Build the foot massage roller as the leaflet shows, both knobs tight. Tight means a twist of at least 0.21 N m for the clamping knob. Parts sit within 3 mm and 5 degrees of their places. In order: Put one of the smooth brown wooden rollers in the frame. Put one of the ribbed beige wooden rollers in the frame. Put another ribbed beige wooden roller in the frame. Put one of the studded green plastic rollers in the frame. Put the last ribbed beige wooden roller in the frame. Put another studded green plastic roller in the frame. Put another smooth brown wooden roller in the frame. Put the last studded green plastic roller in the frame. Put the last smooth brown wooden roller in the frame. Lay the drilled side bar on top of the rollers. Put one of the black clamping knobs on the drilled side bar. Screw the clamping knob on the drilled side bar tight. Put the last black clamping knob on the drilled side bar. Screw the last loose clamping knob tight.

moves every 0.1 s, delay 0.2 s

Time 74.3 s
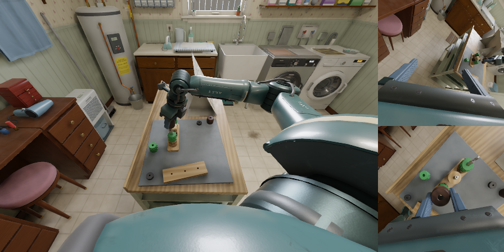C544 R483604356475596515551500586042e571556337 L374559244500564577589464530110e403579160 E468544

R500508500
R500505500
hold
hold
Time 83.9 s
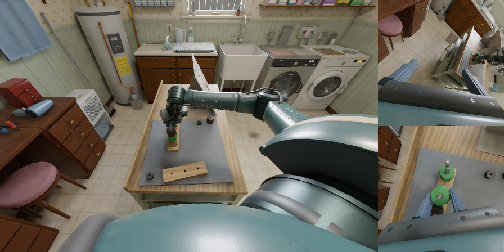C544 R483616371481592534587500549041e567563336 L374559244500564577589464530110e402579160 E468544

hold
hold
hold
hold
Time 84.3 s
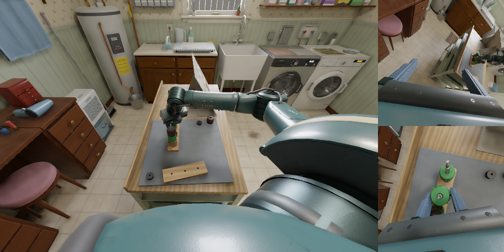C544 R483616371481592534587500549050e567563336 L374559244500564577589464530110e402579160 E468544

hold
R501490497
R503480494
R504472492
R505470493
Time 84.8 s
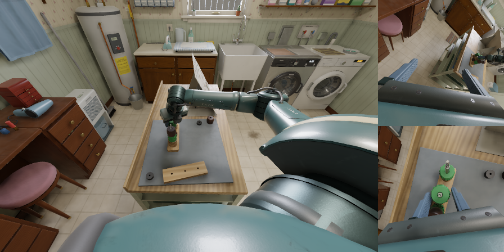C544 R483612370481592535587500549050e568561337 L374559244500564577589464530110e402579160 E468544

R509468499e509483502
R516470506499500500503
R528479515
R537490523
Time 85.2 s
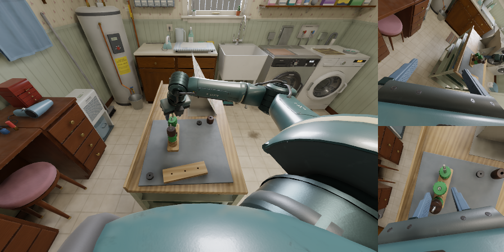C544 R486600369481592534587500549051e570557337 L374559244500564577589464530110e403579160 E468544

R542499526
R542505527500500500503
R541513526
R539519525
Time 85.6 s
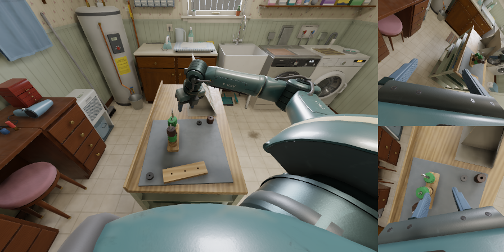C544 R504597380481592534587500549056e584552333 L374559244500564577589464530110e402579160 E468544

R537525523
R535530521
R532533520
R531535519501500500503
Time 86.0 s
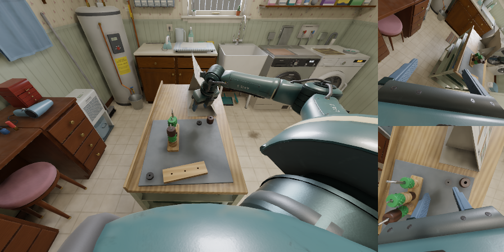C544 R520608390481592534587500549056e592553328 L374559244500564577589464530110e402579160 E468544

R529536518
R527535516
R520527512
R512518508
